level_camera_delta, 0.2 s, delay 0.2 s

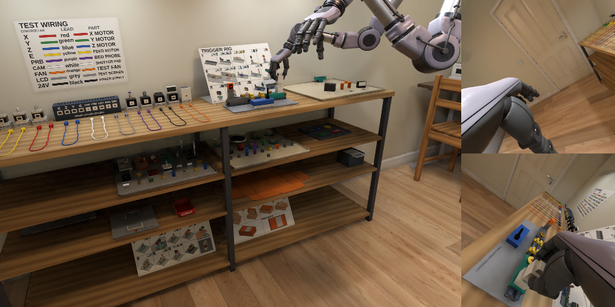R 232 268 1561, 0 100 0, -94 0 -35, 24, tips 15 27 124, 22 66 125, 5 66 125, -12 43 55, -28 40 51. L 230 96 959, -16 97 -20, 75 25 61, 96, tips 15 12 123, 26 -105 124, 5 -106 125, -16 -106 122, -40 -102 103. Base. Camera 1236, -2 39 92, 100 5 0

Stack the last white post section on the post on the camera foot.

R500509500500500500485t503529489i499485495m500486494r500500500l500500500 L500500500
